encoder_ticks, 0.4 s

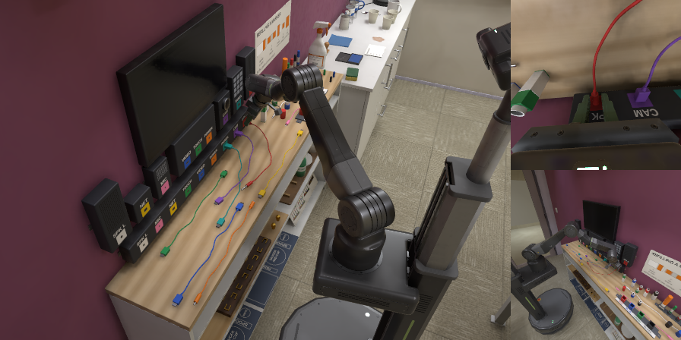R joints 49 67 43 20 51 -49, 562 -581 65, 43 -8 -90, 18 98 0, 21. Torso joints 523. Base. Camera 163 834 1113, 19 -72 -67, -97 -25 0
2606,2808,2538,2279,2629,1489,21,523,0,0,2048

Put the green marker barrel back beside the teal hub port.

2614,2771,2566,2280,2639,1485,21,523,0,0,2048
